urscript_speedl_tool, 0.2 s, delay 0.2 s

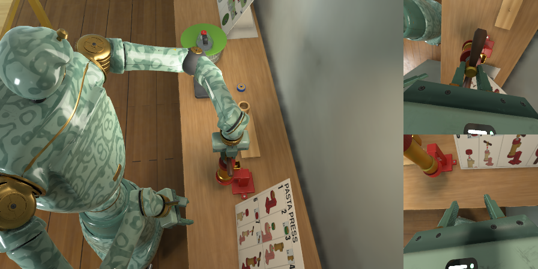R -55 1022 322, 55 82 13, 24 0 -97, 60. L 83 937 487, 0 100 0, 100 0 8, 25. Camera 1198, -1 85 52, 100 1 0

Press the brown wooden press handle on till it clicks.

speedl(in_tool([0.000, 0.000, 0.000, 0.00, 0.00, 0.00]), a=5) # right
rq_move(116) # right
speedl(in_tool([-0.003, 0.000, 0.002, 0.00, 0.00, 0.00]), a=5) # left
rq_move(219) # left
